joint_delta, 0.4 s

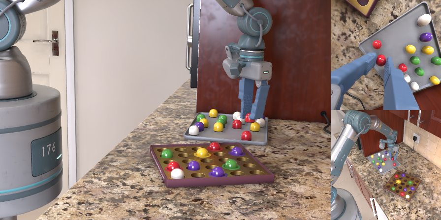R joints -25 49 83 0 49 -21, 613 270 63, -1 0 -100, -72 69 0, 24. Torso joints 285. Camera 727 -976 361, -26 94 -23, 96 27 2

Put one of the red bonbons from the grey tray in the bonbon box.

R560410658500435439499
